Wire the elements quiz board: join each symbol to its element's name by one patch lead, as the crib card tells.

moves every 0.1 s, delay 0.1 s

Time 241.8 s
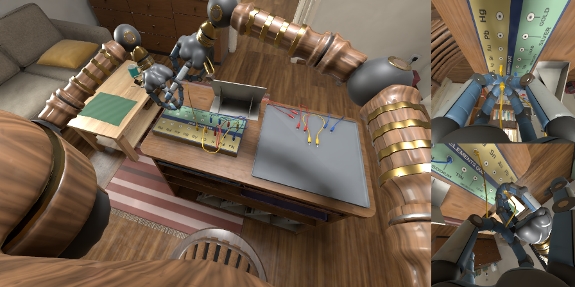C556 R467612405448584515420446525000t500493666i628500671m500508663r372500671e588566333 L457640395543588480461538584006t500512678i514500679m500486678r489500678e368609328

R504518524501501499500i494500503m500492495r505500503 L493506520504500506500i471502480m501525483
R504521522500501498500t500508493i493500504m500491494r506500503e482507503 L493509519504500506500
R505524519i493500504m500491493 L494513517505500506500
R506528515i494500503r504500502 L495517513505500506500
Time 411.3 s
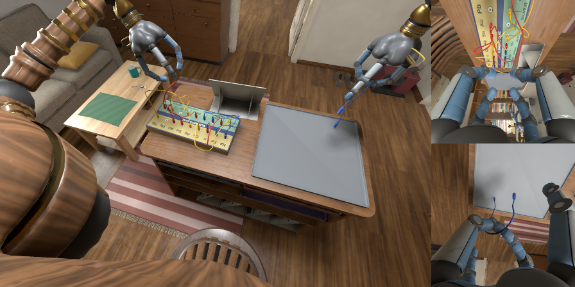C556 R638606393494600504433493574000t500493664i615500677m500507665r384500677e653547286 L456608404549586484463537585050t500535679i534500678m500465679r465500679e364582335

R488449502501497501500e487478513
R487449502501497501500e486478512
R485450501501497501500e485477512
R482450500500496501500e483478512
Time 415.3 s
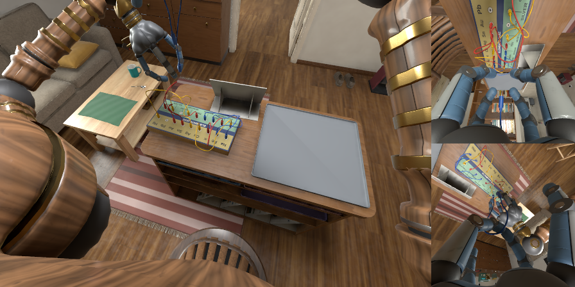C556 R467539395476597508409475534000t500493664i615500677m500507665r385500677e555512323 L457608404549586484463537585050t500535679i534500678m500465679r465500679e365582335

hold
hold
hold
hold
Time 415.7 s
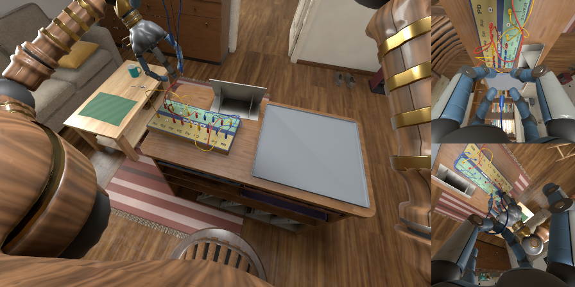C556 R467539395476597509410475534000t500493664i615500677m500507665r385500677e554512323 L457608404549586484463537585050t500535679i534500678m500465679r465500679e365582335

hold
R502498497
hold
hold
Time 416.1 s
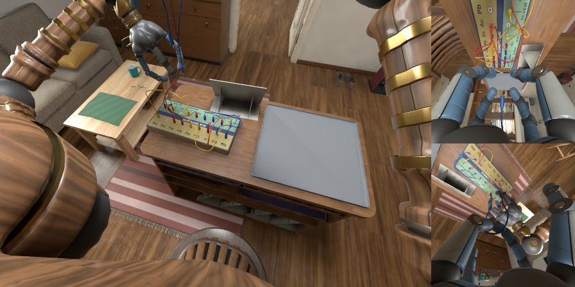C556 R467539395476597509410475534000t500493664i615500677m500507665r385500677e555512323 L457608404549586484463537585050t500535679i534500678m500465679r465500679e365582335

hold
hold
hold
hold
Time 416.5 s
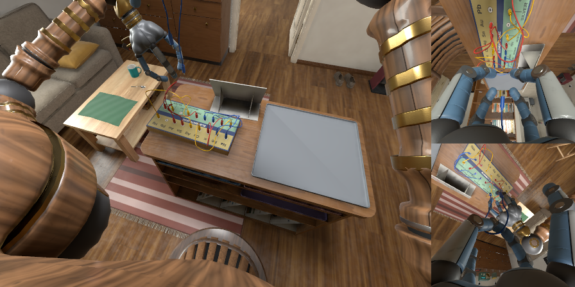C556 R467539395476597509410475534000t500493664i615500677m500507665r385500677e555512323 L457608404549586484463537585050t500535679i534500678m500465679r465500679e365582335

hold
hold
hold
hold
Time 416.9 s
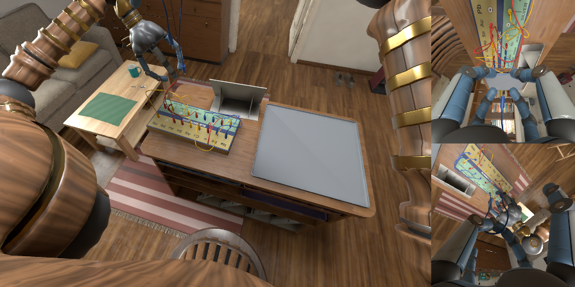C556 R467539395476597509410475534000t500493664i615500677m500507665r385500677e555512323 L457608404549586484463537585050t500535679i534500678m500465679r465500679e365582335

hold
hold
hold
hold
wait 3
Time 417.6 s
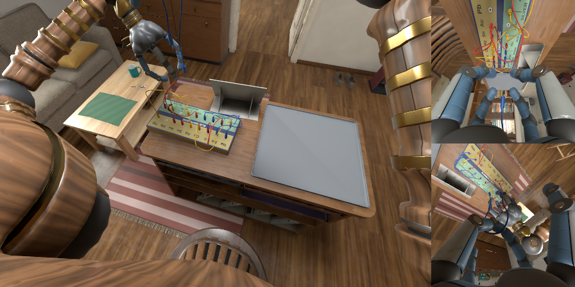C556 R467539395476597509410475534000t500493664i615500677m500507665r385500677e555512323 L457608404549586484463537585050t500535679i534500678m500465679r465500679e365582335

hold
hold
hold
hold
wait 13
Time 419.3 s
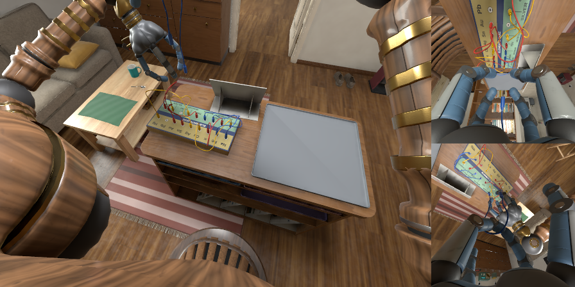C556 R467539395476597509410475534000t500493664i615500677m500507665r385500677e555512323 L457608404549586484463537585050t500535679i534500678m500465679r465500679e365582335

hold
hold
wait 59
L506494496501501498500t500497500i498500500m500503500r503500500
L512489494501502496500t500495500i496500500m500505500r506500500
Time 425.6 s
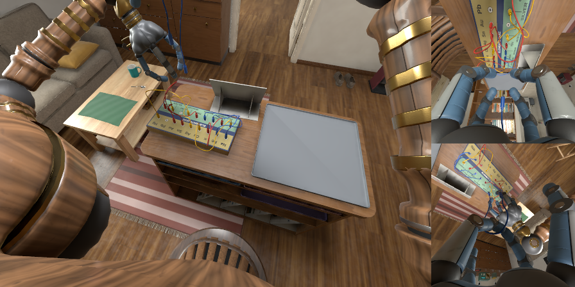C556 R467539395476597509410475534000t500493664i615500677m500507665r385500677e555512323 L458607403550585484464537586049t500534679i534500679m500465679r466500679e365582335

L517486493501502495500t500495500
L520485492501502494500t500495500i496500500m500505500r506500500
L520487492501502494500t500495500i496500500m500505500r506500500
L519490492501502495500t500495500i496500500m500505500r506500500e505504504
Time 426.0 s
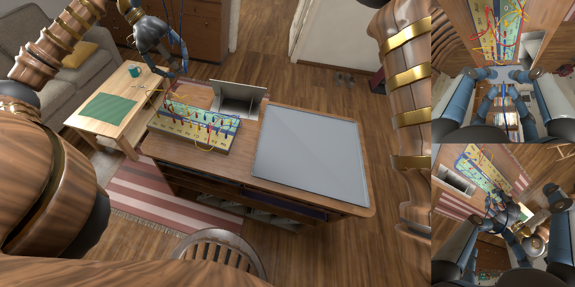C556 R467539395476597509410475534000t500493664i615500677m500507665r385500677e555512323 L466601401556581484470538587037t500528679i529500679m500471679r472500679e367585337

L516494493500502496500t500495500i495500500m500505500r506500499
L511496494500501497500t500495500i495500500m500505500r506500499
L506498496t500495500i495500500m500505500r506500500
L502499498500500499500t500495500i495500500m500506500
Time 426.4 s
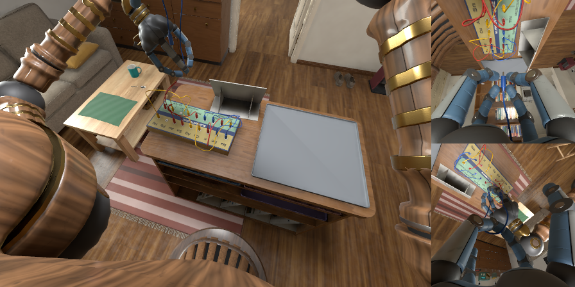C556 R467539395476597509410475534000t500493664i615500677m500507665r385500677e555512323 L471600399559579483473539588025t500521679i524500679m500477679r479500679e368586337

R501499497 Lt500495500i495500500m500506500r505500500
Lt500495500i495500500m500506500r506500500
Lt500495500i495500500m500506500r506500500
Lt500495500i495500500m500506500r506500500
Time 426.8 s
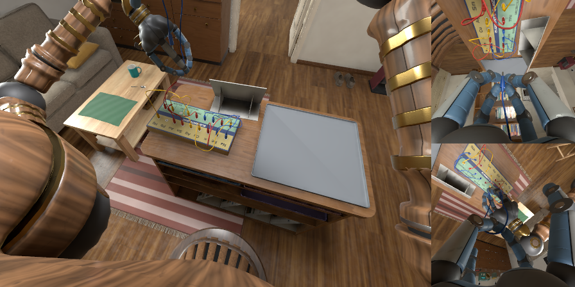C556 R467539394476597509410475534000t500493664i615500677m500507665r385500677e555512323 L471600399559579483473539588013t500515679i518500679m500483680r485500680e368586337

Lt500494499i494500499m500507499r506500499
Lt500498499i497500499m500504498r503500498
Lt500491494i487500492m500514491r513500492
Lt500484490i477500485m500524484r523500485
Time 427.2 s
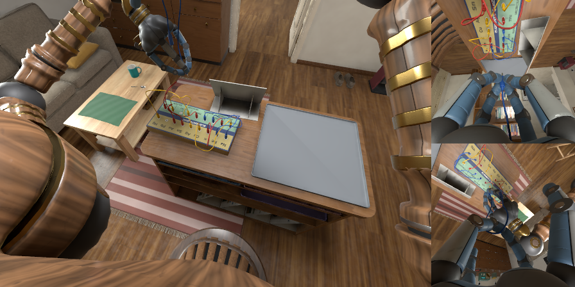C556 R467539394476597509410475534000t500493664i615500677m500507665r385500677e555512323 L471600399559579483473539588008t500514679i516500679m500486680r488500679e368586337

Lt500479486i471500480m500529479r529500480
Lt500480487i472500481m500528481
Lr526499481
hold
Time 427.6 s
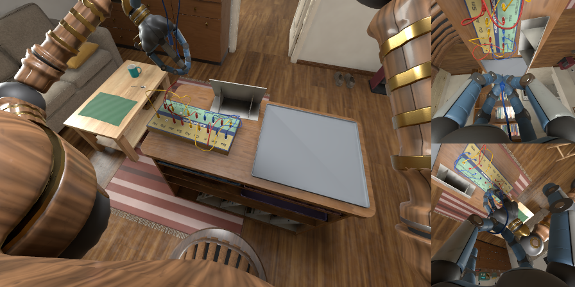C556 R467539394476597509410475534000t500493664i615500677m500507665r385500677e555512323 L471600399559579483473539588005t500512678i515500679m500487678r490500678e368586337

Lr526499482
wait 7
Li472501480
hold
hold
R503504498501499501500 L501503499500500501500
R504509498 L501508500501500502500
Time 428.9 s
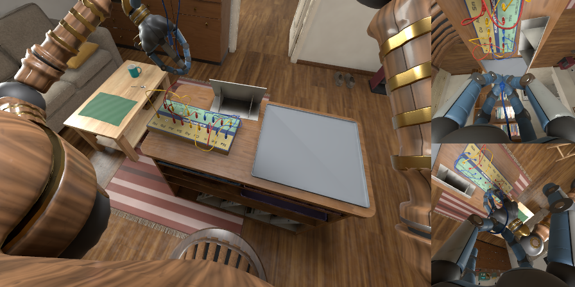C556 R467539394476597509409474534000t500493664i615500677m500507665r385500677e556513323 L471600399559579483473539588005t500512678i515500678m501487678r490500678e368586337

R507516499501500502500 L501515501501500503500r525499483
R509522499501500504500 L500521501501500504500e502504501
R510527498501500505500e527526511 L499525502501500505500e501504500
R509529498501500505500e526531511 L498527503501500505500e502506500
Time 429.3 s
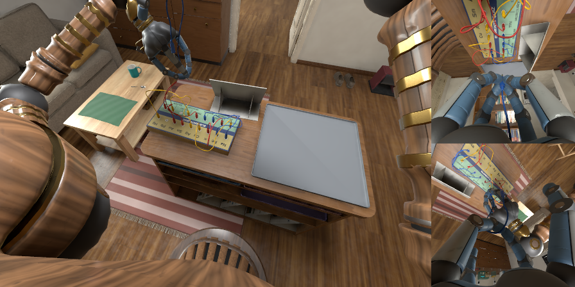C556 R470548395472595511410470533000t500493664i615500677m500507665r385500677e568520326 L471608400555582484471537588005t500512678i515500678m501487678r490500678e369588337

R507531499502500505500e524528509 L496527503501500505500e503507499
R506531500502500505500e522524507 L494527503502500506500e502506500
R504531499501500505500e519524505 L493527503502499506500e503505500
R503531499501500504500e516524505 L492527504501499506500e502506500
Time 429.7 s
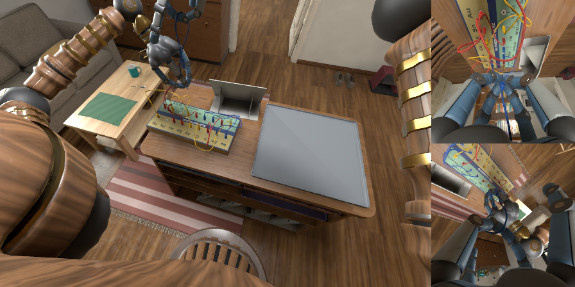C556 R472562395466593513413463532000t500493664i615500677m500507665r385500677e579530329 L468621402548586485468533589005t500512678i515500678m501487678r490500678e369591337

R501530500502499504500e514524505 L490526504501500506500e500505499
R500530501502499505500e513525504 L489525504502500505500t501480487i471502480m499527482e500504499
R499529501501500505500e510525504 L488525504502500505500t500481488i472500482m499528481r527500481
R498529500501500505500e510524503 L487524504502500506500
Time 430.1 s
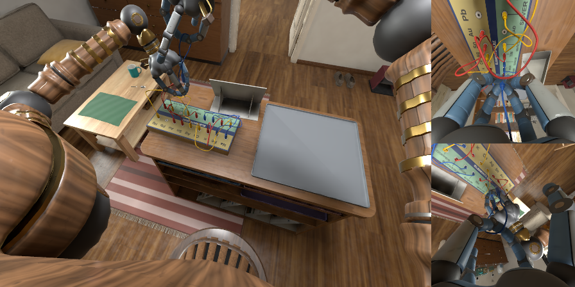C556 R472576396460590515415457531000t500493664i615500677m500507665r385500677e586540330 L463634405542590487466529589005t500512678i515500678m500487678r490500678e368593335

R497529501502500505500 L486524504502499506500
R497530501502500505500 L487525504501499506500
R499530501502500504500 L489525504501500506500
R501531501502500504500e510525500 L492525504502500506500
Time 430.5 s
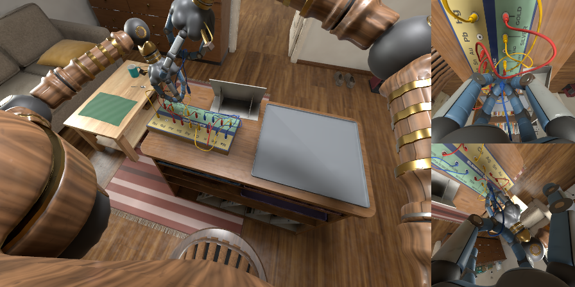C556 R470590397453587517418450530000t500493664i615500677m500507665r385500677e591551331 L457646407534593488463525590005t500512678i515500679m500487678r490500678e368595335

R505530500501500505500e512524499 L496524504502500505500
R509529500501500504500 L500523503501500505500
R510524500502500503500 L503520502501500505500
R509519499501500503500 L504516501e506502505
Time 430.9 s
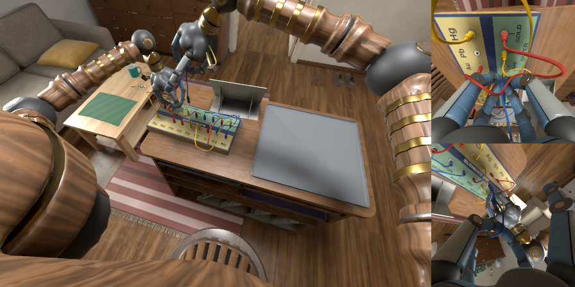C556 R472603398448583519422445529000t500493664i615500677m500507665r385500677e597561330 L455657409527596490461520590005t500512678i515500679m500487678r490500678e371598336

R507513499 L503510500501499502500
R504508499501500501500 L502506499501499502500
hold
hold
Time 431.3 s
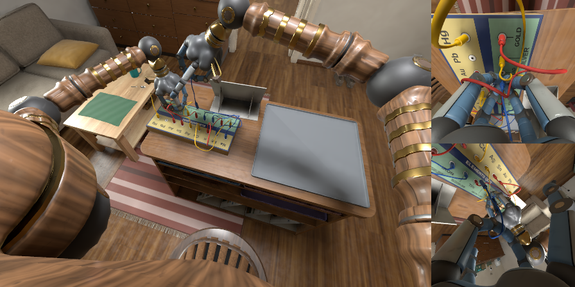C556 R474609399446582520423443528000t500493664i615500677m500507665r385500677e600565329 L456661410524597491460518590005t500512678i515500679m500487678r490500678e371598337

R501498498
R501499498
hold
hold
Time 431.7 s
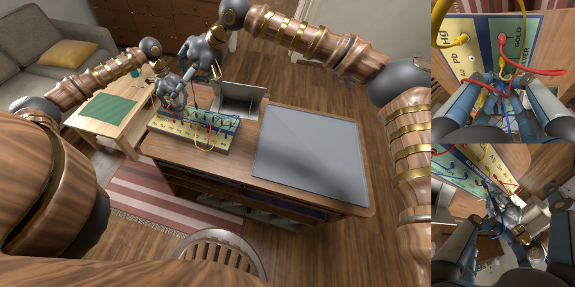C556 R474609399446582520423443528000t500493664i615500677m500507665r385500677e600565329 L456661410524597491460518590005t500512678i515500679m500487678r490500678e371598337

hold
hold
hold
hold
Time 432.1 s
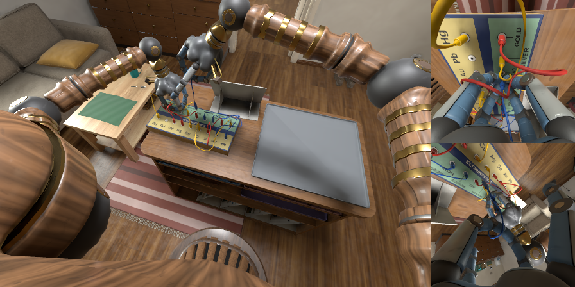C556 R474609399446582520423443528000t500493664i615500677m500507665r385500677e600565329 L456661410524597491460518590005t500512678i515500679m500487678r490500678e371598337

hold
hold
hold
hold
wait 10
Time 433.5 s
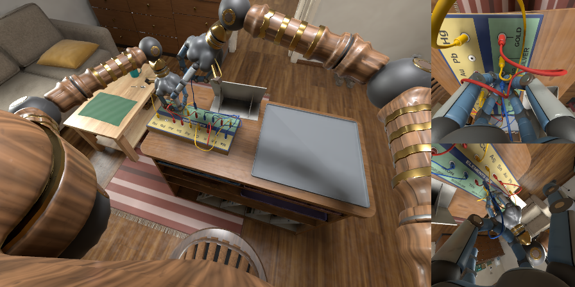C556 R474609399446582520423443528000t500493664i615500677m500507665r385500677e600565329 L456661410524597491460518590005t500512678i515500679m500487678r490500678e371598337

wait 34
L500500499
L499500499
L499501499
L500502499
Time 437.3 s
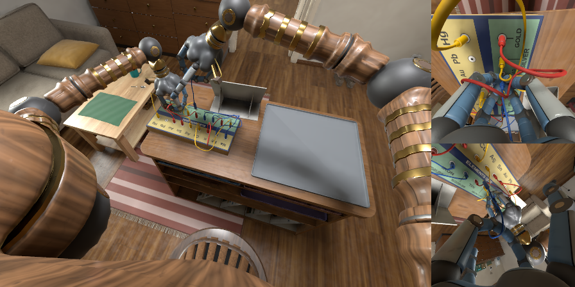C556 R474609399446582520423443528000t500493664i615500677m500507665r385500677e600565329 L455662410524597491460518590005t500512678i515500679m500487678r490500678e371598336

L501503498
L501503498
L501503499
L500503499
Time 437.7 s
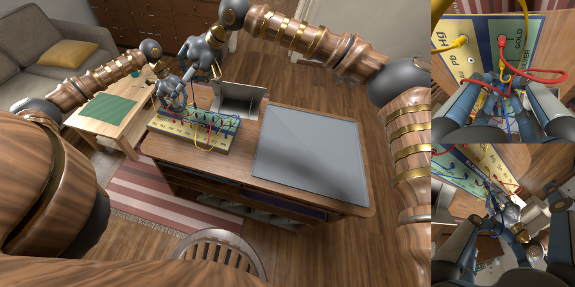C556 R474609399446582520423443528000t500493664i615500677m500507665r385500677e600565329 L455663410524597491460518590005t500512678i515500679m500487678r490500678e371599336

hold
hold
L500504498501501500500
L500507498502500500500t500475483i465500474m500535473r534500474
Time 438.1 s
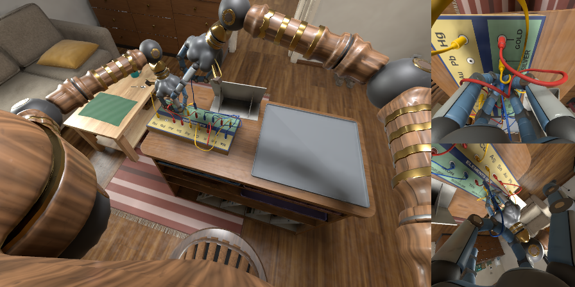C556 R474609399446582520423443528000t500493664i615500677m500507665r385500677e600565329 L455664410524597491461518590005t500512678i515500679m500487678r490500678e371599336

L500509498502500500500t500474481i463500471m500537471r536500471
L500510498
L500509499
hold
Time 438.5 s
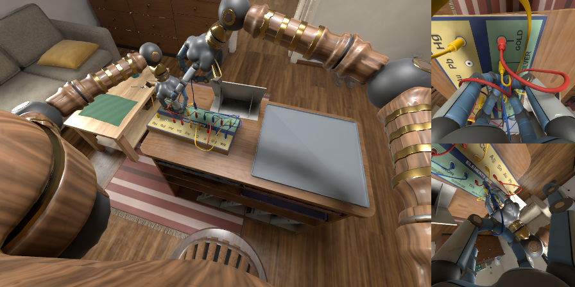C556 R474609399446582520423443528000t500493664i615500677m500507665r385500677e599565330 L455666410524597493461516591004t500511678i515499678m500487678r490500677e371601335

L500502499
L500500498
hold
L500500499
hold
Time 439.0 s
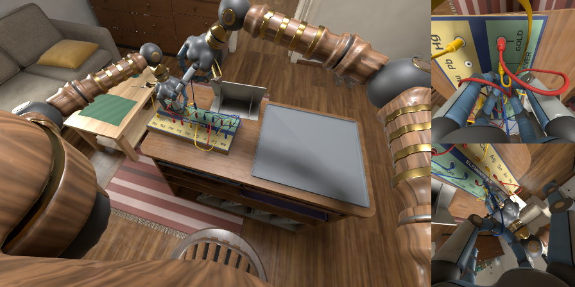C556 R474609399446582520423443528000t500493664i615500677m500507665r385500677e600565329 L455666410524597493461516591005t500511678i515499678m500487678r490500677e371601335

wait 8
Lt500475482
Lt500481486i470501478m500530477r528500478
Lt500500495i492501491m500507491r505500492
Lt500520501i514501499m500484499r481500500
L500499499t500518501i520500501m500477502r475500502
Lt500523503i522500503m500475504r473499504
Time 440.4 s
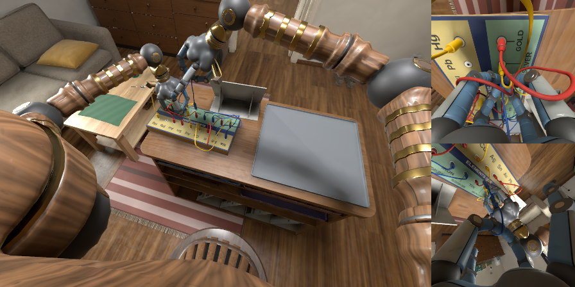C556 R474609399446582520423443528000t500493664i615500677m500507665r385500677e600565329 L455666410524597493461516591027t500524676i524500676m500477676r478500676e371601335

Lt500518503i518500503m500487503r478500503
Lt500515503i513500503m500496501r485500502
Lt500511502i511500502r489500501
L500497499t500497499i495500498m500509496r509500497
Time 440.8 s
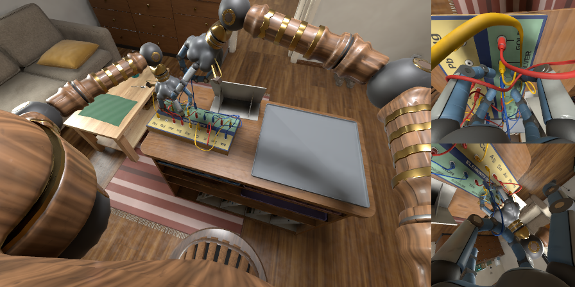C556 R474609399446582520423443528000t500493664i615500677m500507665r385500677e599565329 L455665410524597493461516591053t500537677i536500677m500464679r457500679e371601335

L499491499t500486495i481500492m500521490r526500491
L500479499t500474489i465500483m500533482r539500482
L501467498t500477488i468500482m500529482r533500482e499482507
L503461498t500488495i484500492m500515492r516500492e499479508
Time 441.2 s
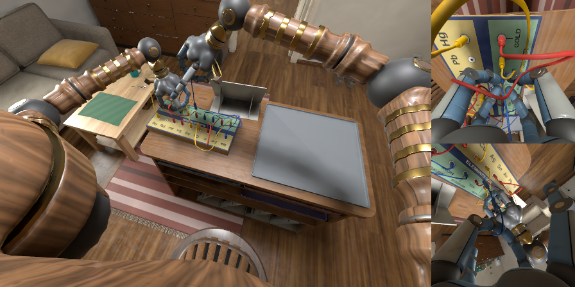C556 R474609399446582520423443528000t500493664i615500677m500507665r385500677e600565329 L455657410524597493461516591005t500515668i511501666m499491666r490501665e370596336

L503459498t500501503i499499502m501500502r500499503e501479509
L503459498t500508507i506499506m501493506r493498507
L504461498t500517510i521499512m500478512r479499512
L504469497t500518507i523499510m500477510r475499510
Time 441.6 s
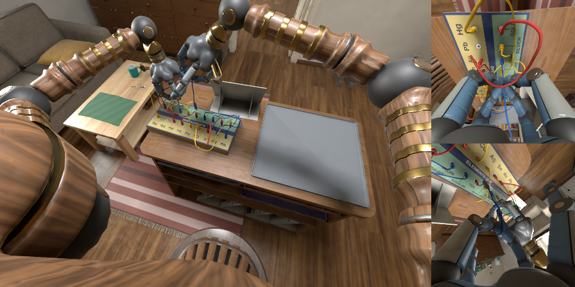C556 R474609399446582520423443528000t500493664i615500677m500507665r385500677e600565329 L457640409524597493461516591019t500522675i518500673m500483672r482500673e369588338

L503478498t500513504r482500506
L501489498i508500502r492500502
hold
hold
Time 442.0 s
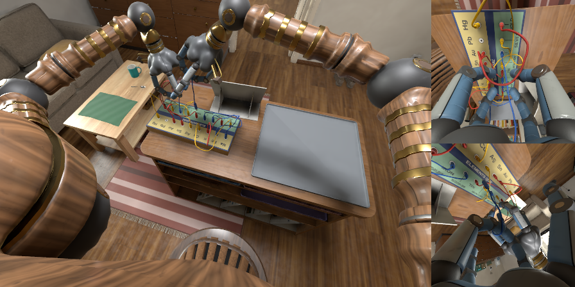C556 R474609399446582520423443528000t500493664i615500677m500507665r385500677e600565329 L457634409524597493461516591049t500535679i535500679m500466679r465500679e370585339

L501499499
hold
hold
hold
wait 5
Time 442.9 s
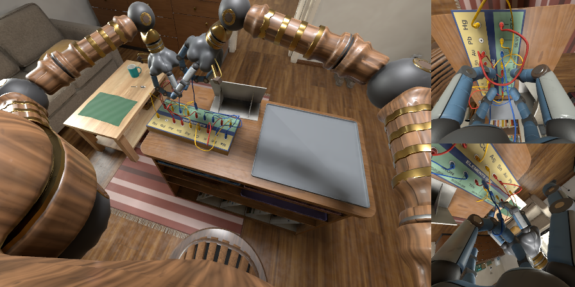C556 R474609399446582520423443528000t500493664i615500677m500507665r385500677e600565329 L457634409524597493461516591050t500535679i535500679m500466679r465500679e370585339

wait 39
R502500496 L500492499500500499500e500496501
R502501492 L500484498499500497500e500492502
R502503486 L498474498498500495500
R502505482 L496467497497500494500
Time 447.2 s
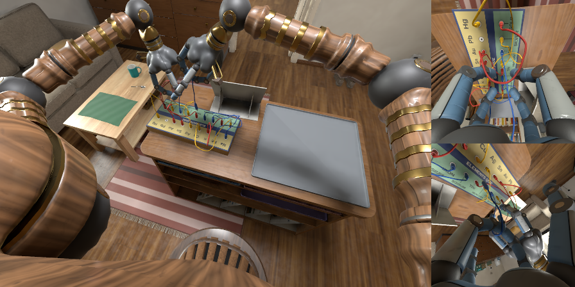C556 R474609396446582520423442528000t500493664i615500677m500507665r385500677e602565328 L457630409527596492461519590050t500535679i535500679m500466679r465500679e369582339

R501506480e507503497 L491464495497500493500e501497502
R500507478e506502497 L485466492497500493500e491495492
R497508477e504503498 L477474487497500492500e485496485
R494507477e502505499 L470482483496500492500
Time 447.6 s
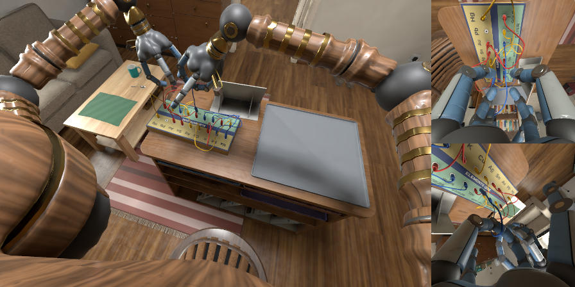C556 R474613388446582521423442528000t500493664i615500677m500507665r385500677e605566327 L452615407537592488464526589050t500535679i535500679m500466679r465500679e363580334

R491505479e497504501 L467492480496500492500
R488504482e493501503 L467502479496500493500
R483502485e488499505 L469510480497500493500
R480500490 L471516480497500493500e486518473
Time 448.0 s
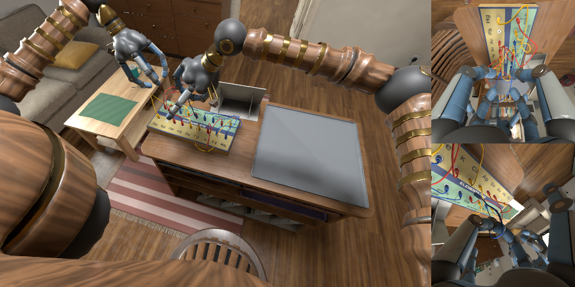C556 R469615380446582521423443528000t500493664i615500677m500507665r385500677e603566328 L438613398547587484467535588050t500535679i535500679m500466679r465500679e355588322

R478496495 L474521481496501493500e485508471
R478496499 L477526482496501493500e490514475
R478495503 L483531485497500495500e496523480
R479495506 L488533487e500524485
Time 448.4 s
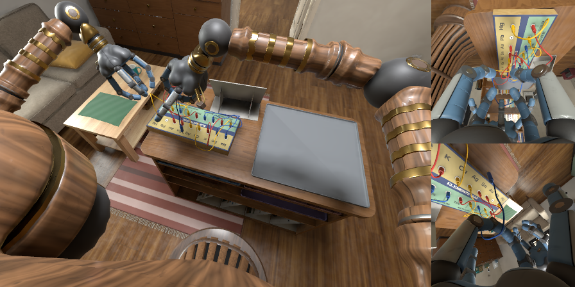C556 R459615379446582520423443528000t500493664i615500677m500507665r385500677e595564331 L427624391557580479472542586050t500535679i535500679m500466679r465500679e351595309

R480496507 L494533490499500499500e502521489
R480496508 L498530493e503517493
R480496508 L501522496
R481496509500500500500 L502513498
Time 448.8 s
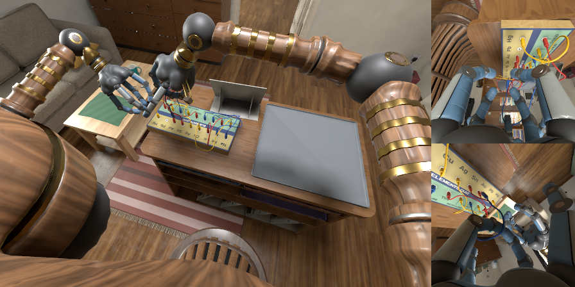C556 R450613383446582520423443528000t500493664i615500677m500507665r385500677e585563334 L424638387559578478472544585050t500535679i535500679m500466679r465500679e351603304

R482497509
R483498509 L501500498
R485498507
R488498506
